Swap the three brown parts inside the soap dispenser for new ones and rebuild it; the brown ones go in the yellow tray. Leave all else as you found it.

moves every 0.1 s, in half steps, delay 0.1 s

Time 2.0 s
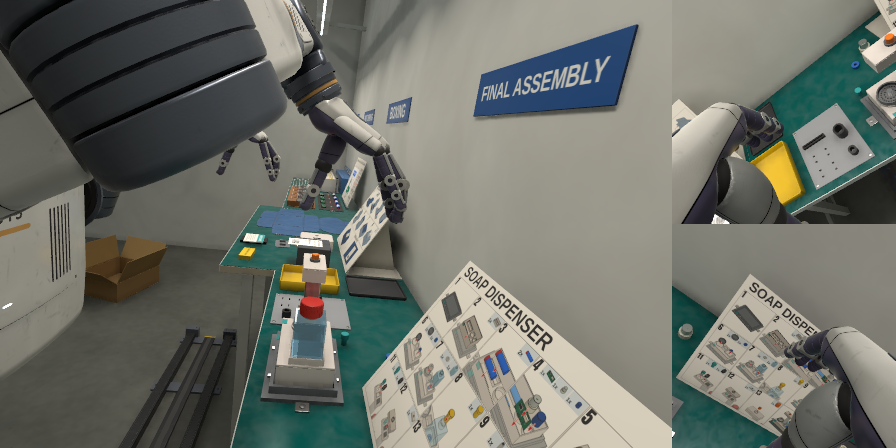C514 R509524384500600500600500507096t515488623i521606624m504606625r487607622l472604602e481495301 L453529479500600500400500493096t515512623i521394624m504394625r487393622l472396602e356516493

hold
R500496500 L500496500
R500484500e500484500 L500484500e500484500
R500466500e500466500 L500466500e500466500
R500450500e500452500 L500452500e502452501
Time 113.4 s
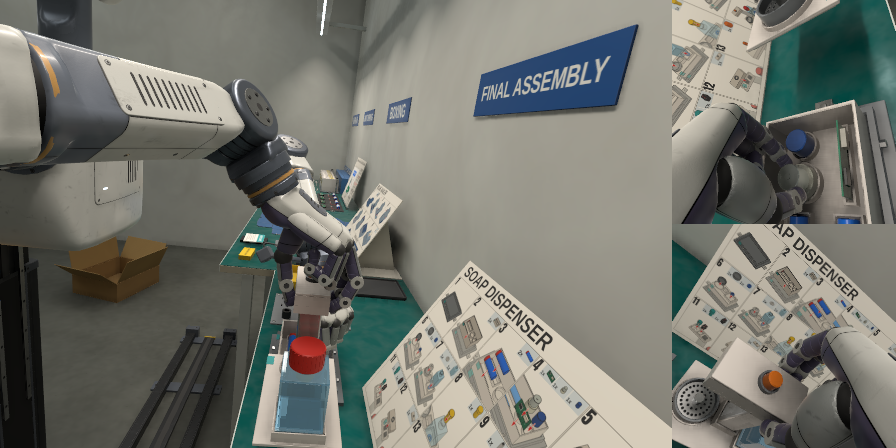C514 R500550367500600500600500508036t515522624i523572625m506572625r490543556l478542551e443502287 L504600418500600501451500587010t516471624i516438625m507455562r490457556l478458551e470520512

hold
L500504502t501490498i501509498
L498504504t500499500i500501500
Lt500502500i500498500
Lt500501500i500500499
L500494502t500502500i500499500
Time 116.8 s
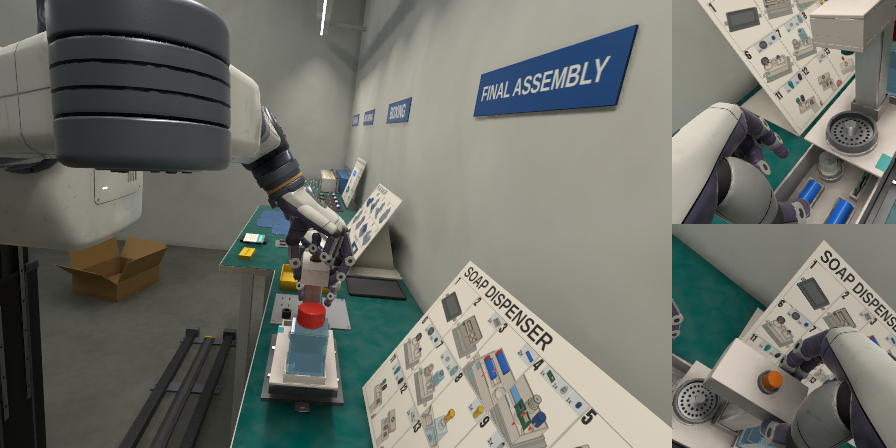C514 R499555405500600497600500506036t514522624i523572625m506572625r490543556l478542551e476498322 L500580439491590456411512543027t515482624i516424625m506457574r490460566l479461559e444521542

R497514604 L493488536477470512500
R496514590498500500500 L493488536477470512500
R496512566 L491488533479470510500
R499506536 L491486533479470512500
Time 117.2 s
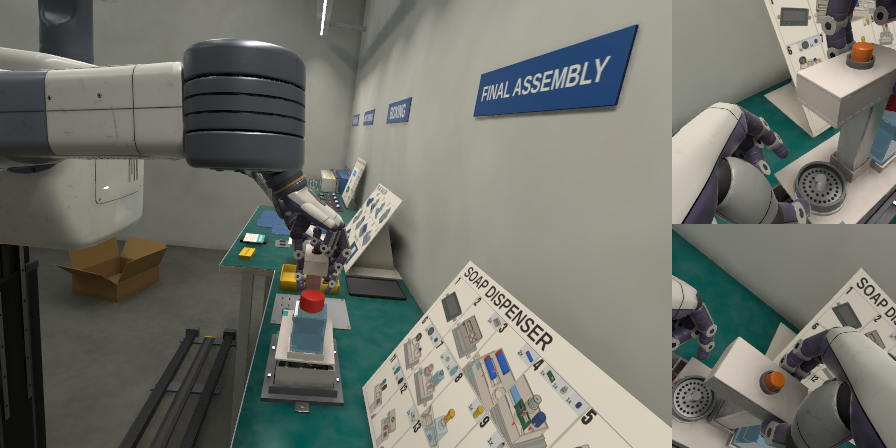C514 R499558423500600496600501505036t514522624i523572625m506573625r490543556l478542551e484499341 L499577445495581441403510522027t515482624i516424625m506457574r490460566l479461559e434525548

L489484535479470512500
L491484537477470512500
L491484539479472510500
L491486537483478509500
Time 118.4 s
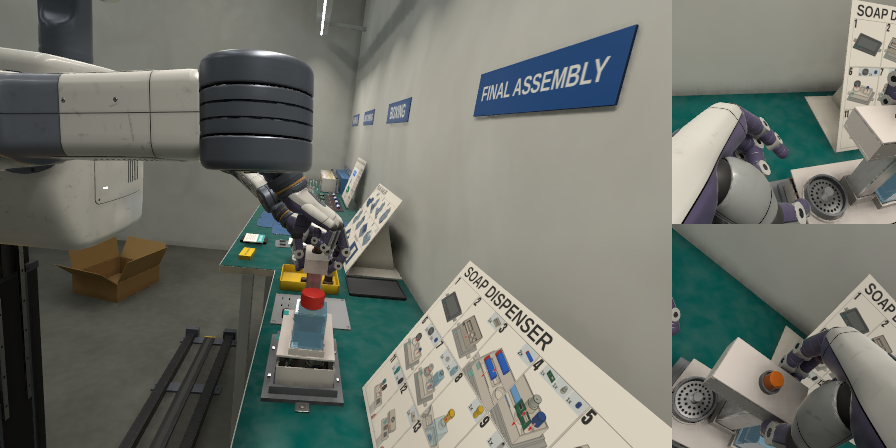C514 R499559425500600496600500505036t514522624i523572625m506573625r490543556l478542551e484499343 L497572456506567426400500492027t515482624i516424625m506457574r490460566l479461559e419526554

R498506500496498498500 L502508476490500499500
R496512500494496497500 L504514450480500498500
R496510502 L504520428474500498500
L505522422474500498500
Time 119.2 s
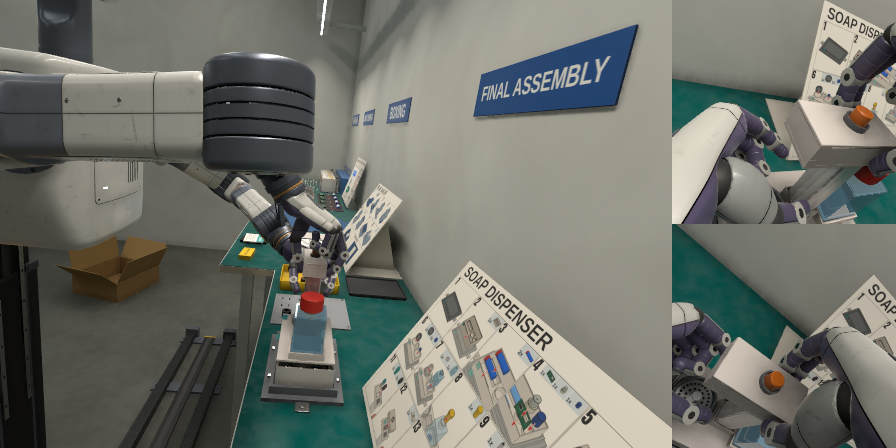C514 R499560425501600494600500507036t514522624i523572625m506572625r490543556l478542551e485500344 L498577433507546412400500493027t515482624i516424625m506457574r490460566l479461559e426549543

L502512460
L501510468
L500504480
L501502492
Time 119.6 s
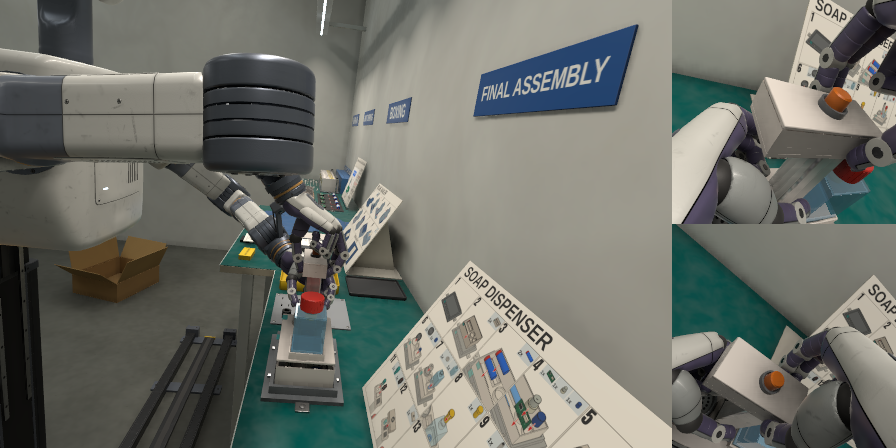C514 R499560425501600494600500507036t514522624i523572625m506572625r490543556l478542551e485500344 L499579426506544410400500493027t515482624i516424625m506457574r490460566l479461559e428555538

hold
Lt500495500i500505500
hold
Lt500495500i500505500
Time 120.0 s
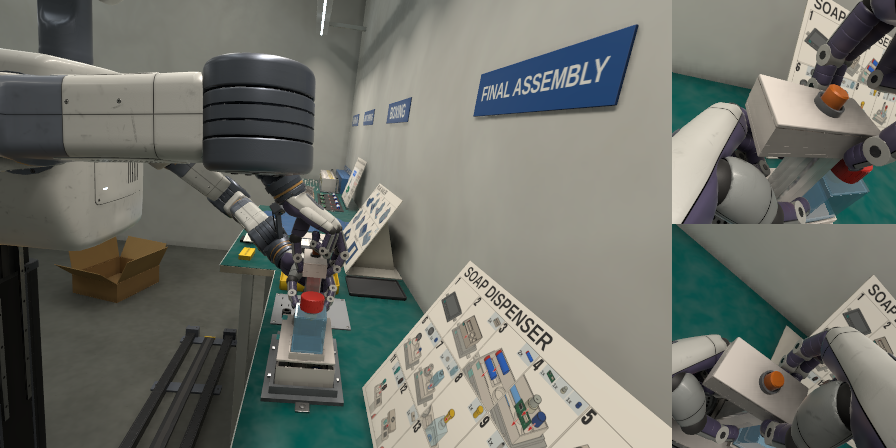C514 R499560425501600494600500507036t514522624i523572625m506572625r490543556l478542551e485500344 L499579426507544410400500493022t515479624i516427625m506457574r490460566l479461559e428555538

Lt499496500i499505500
Lt499496500i499505500
Lt500496500i500505500
Lt500496500i500506500
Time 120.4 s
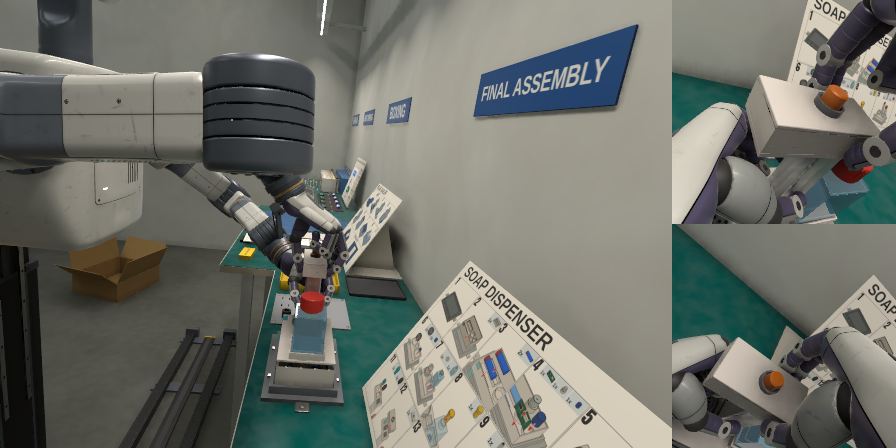C514 R499560425501600494600499507036t514522624i523572625m506573625r490543556l478542551e485500344 L499579426507544410400500493015t515475624i515433626m506457574r490460566l479461559e428555538

Lt500501500i500506500
Lt501492498i501508498
Lt503475492i504523491m500500498r500500498l500499498
Lt505460483i507535482m500500497r500500497l501500497
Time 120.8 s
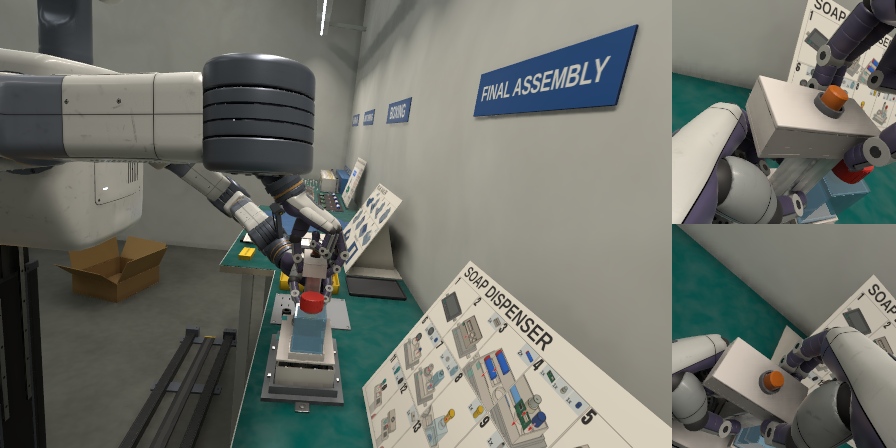C514 R499560425501600494600500507036t514522624i523572625m506572625r490543556l478542551e485500344 L499579426507544410400500493012t515474624i516436625m506457573r490460565l479461559e428555538

Lt505456479i508539478m500500497r500500497l501500497
Li508539478m500500497r500500497l501500497
Lm500500497r500500497
Lm500500497r500500497l500500498
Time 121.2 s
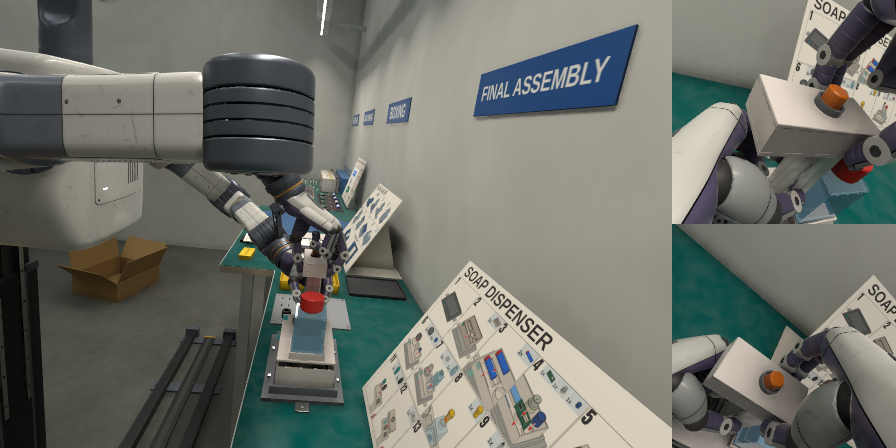C514 R499560425501600494600499507036t514522624i523572625m506572625r490543556l478542551e485500344 L499579426507544410400500493011t515472624i515436625m506456569r490460561l479461555e428555538

Lm500500497r500499497l500500498
Rt504531490i500484496
Lm500500497r500499498l500499498
R498500500 L500502500
R498504502 L500506502m500500497r500499498l500499499
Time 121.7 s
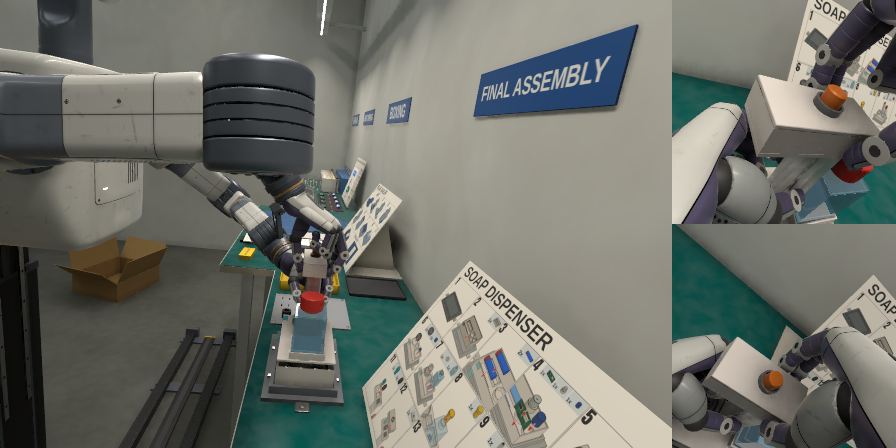C514 R499560425501600494600499507036t515521624i525572625m506572625r490543556l478542551e485500344 L499579426507544410400500493011t515472624i515436625m506456565r490459558l479460552e428555538

R498508502t503530491i498485497 L498510502500498500500
R500510502 L500512502m500499498r500499499l500499499
R500508500 L500510500
hold
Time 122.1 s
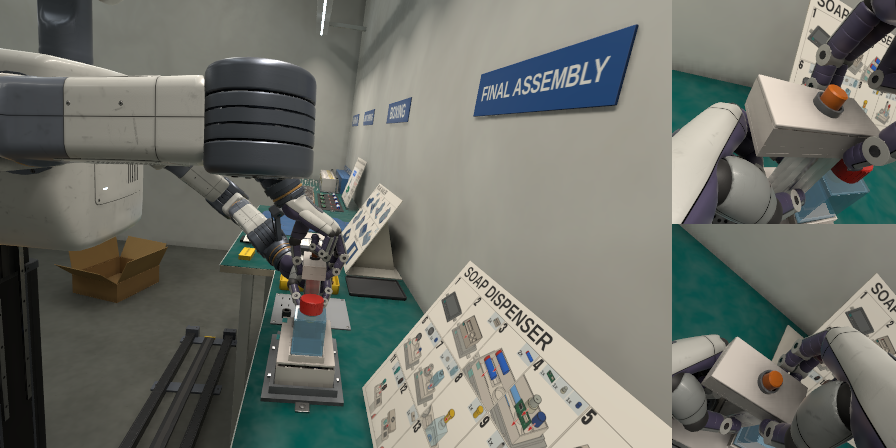C514 R499562425501600494600499507036t515522624i524572626m506573625r490543556l478542551e485501344 L499581427507544410400500492011t515472624i515436625m506456563r490458556l478459551e427557538

Rt503528491i498486496m499486495
Rt503528492i498486497
hold
R498502502t502522495i499489498m500490497
Rt501507499i500496499m500496499
Rt500499500i500501500m500501500
Rt500497500i500503500m500503500
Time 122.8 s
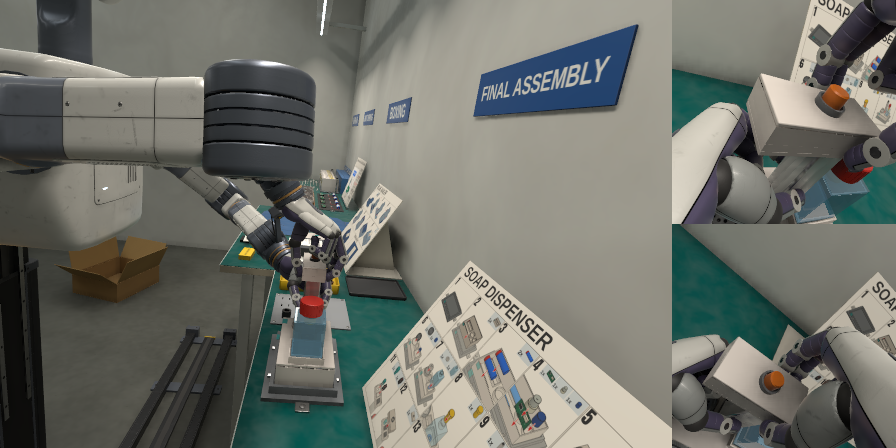C514 R499563425501600494600499507039t515520624i524574625m506574625r490543556l478542551e485501344 L499582427507544410400500492011t515472624i515436625m506455562r490458556l478459551e427557538

Rt500495500i500504500m500504500
Rt501493500i500507500m500507500r500498504l501498502
Rt500495500i500505500m500505500r500499503l501497503
Rt500498500i500501500m500501500r500498506l500498506
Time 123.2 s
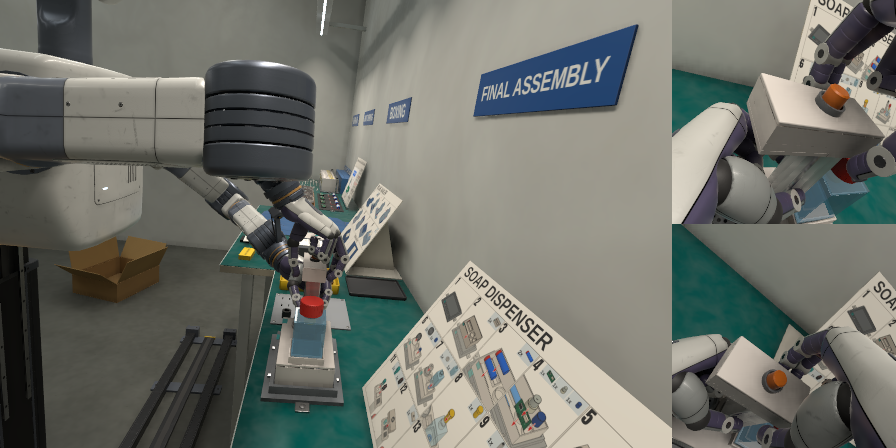C514 R498563425501600494600499507052t515514624i524581626m506581626r490542559l479540553e485501344 L499582427507544410400500492011t515472624i515436625m506455562r490458556l478459551e427557537

R502496500r500500504
R502478500t500501500r500500504l500500503
R502458502t500499500i500501500m500501500r500500502l501500502
R499450510504500500500r500500502
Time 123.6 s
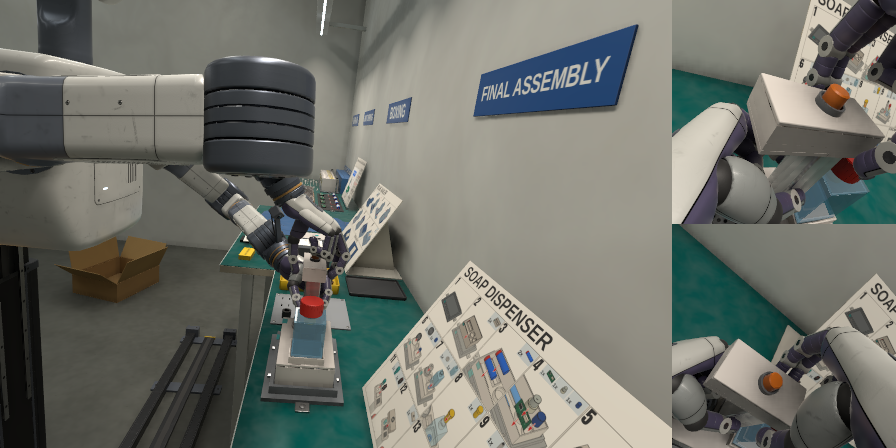C514 R498559425501600494600499507051t515514624i524580626m506580626r490541564l478539558e485499344 L499582427507544410400500492011t515472624i515436625m506455562r490458556l478459551e427557537

R498454520506500501500l500500502
R500458526508500501500i500501500r500499501l500500501
R502464528508500503500r500499501
R500476520506498503500r500499501
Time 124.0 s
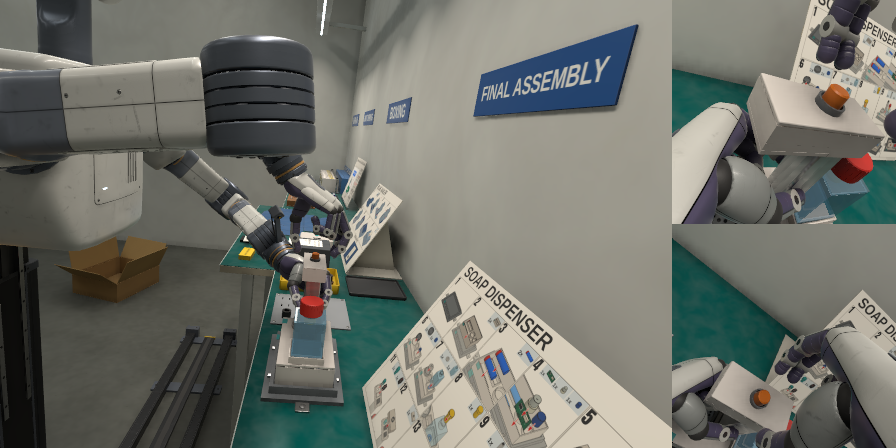C514 R498550430500600499600500507053t515513624i524581626m506581626r490540565l478539560e484496346 L499582427507544410400500492011t515472624i515436625m506455562r490458556l478459551e427557537

hold
R500500502502500500500
hold
hold
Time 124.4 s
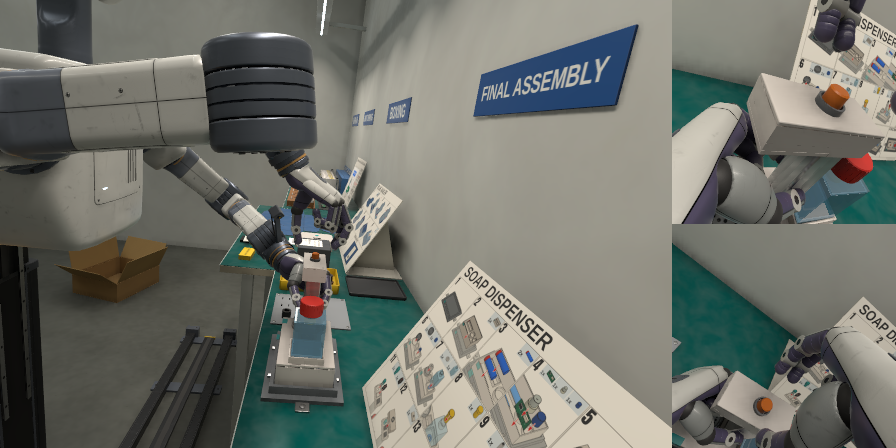C514 R498549431500600500600500507054t515513624i524581626m506581626r490540566l479539560e484495346 L499582427507544410400500492011t515472624i515436625m506455562r490458556l478459551e427557537

L500512500
L500522500
L500532502
L500538500
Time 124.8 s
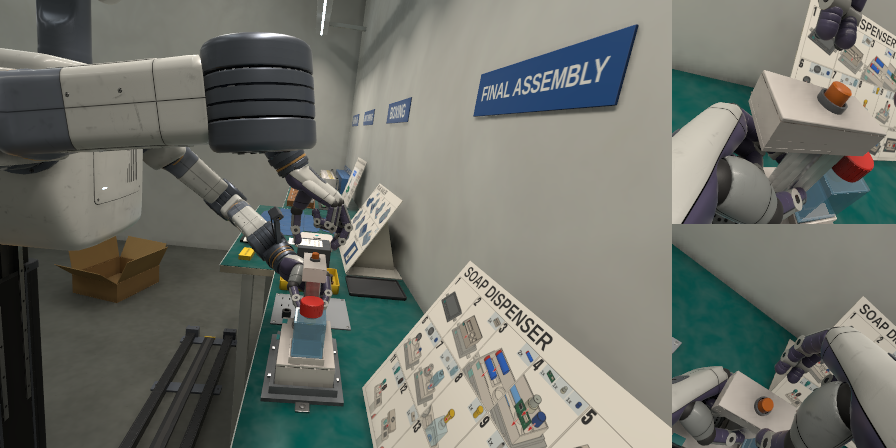C514 R498549431500600500600500507054t515513624i524581626m506581626r490540566l479539560e484495346 L498582427508543410400501492011t517472624i516436625m506455562r490458556l478459551e426558537

L500536500
hold
L502524500
L502518500
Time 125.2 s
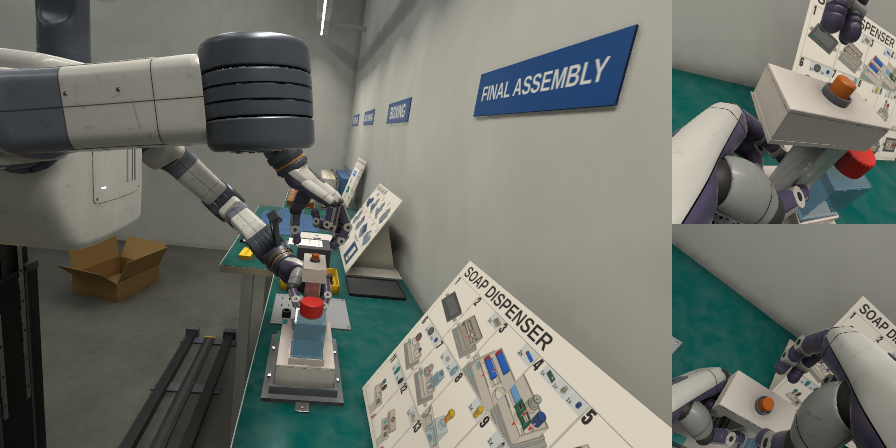C514 R498549431500600500600500507054t515513624i524581626m506581626r490540566l479539560e484495346 L498583427507542410400502493011t520471624i516435625m506455562r490458556l478459551e425558537

L502512500
L502508500
hold
L502510500
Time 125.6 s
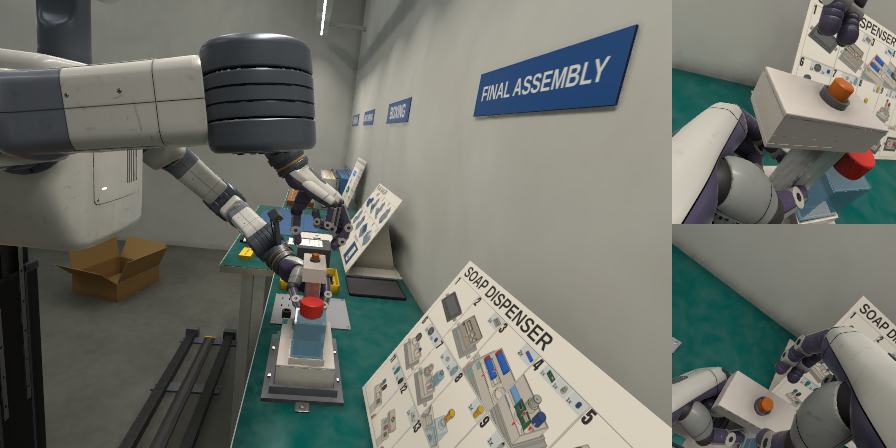C514 R498549431500600500600500507054t515513624i524581626m506581626r490540566l479539560e484495346 L498583427507543410400501492011t519471624i516435625m506455562r490458556l478459551e426558537

hold
L502510500
hold
L502508500
L502504500
L502500500
L502496500
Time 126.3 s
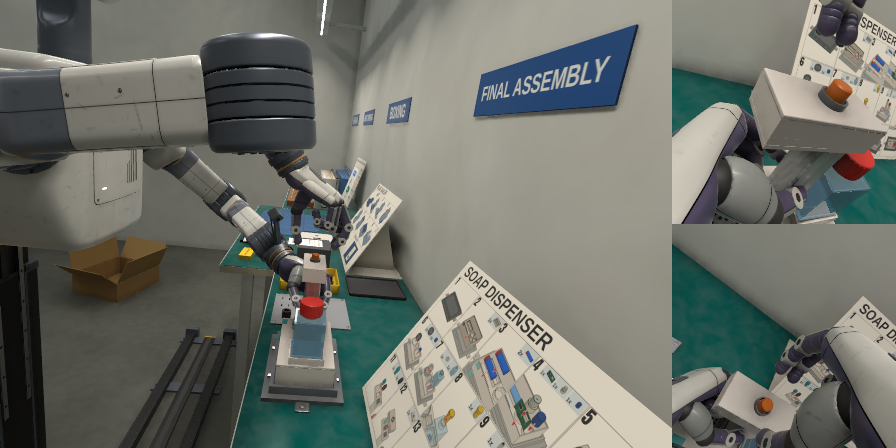C514 R498549431500600500600500507054t515513624i524581626m506581626r490540566l479539560e484495346 L498582427507544410400500492011t517471624i515435625m506455562r490458556l478459551e426557537

L502496500t504459479i508541477r499499499l500499500
L502496500
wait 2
R500500500 L502500500
L502502500t504468487i506533485
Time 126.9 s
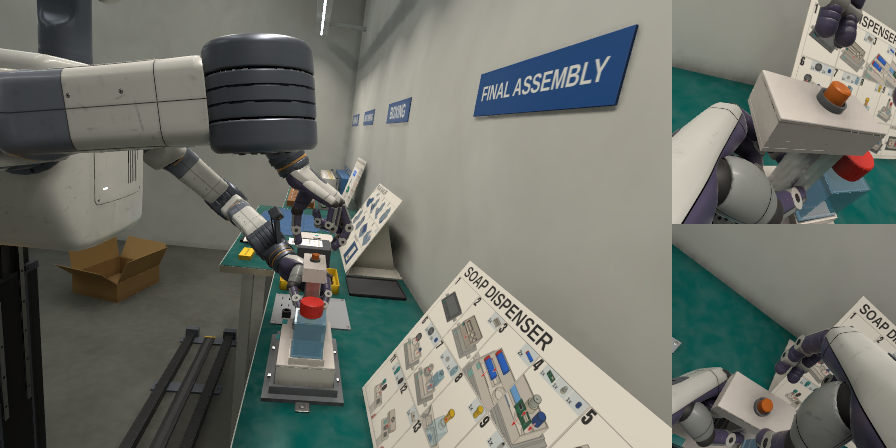C514 R498549431500600500600500507054t515513624i524581626m506581626r490540566l479539560e484495346 L498582427507544410400500492011t517471624i515435625m506455562r489457556l478458551e426557537

Lt501488497i502512497
Lt500501500i500499500
Lt500503500i500497500
Lt500504500i500495500
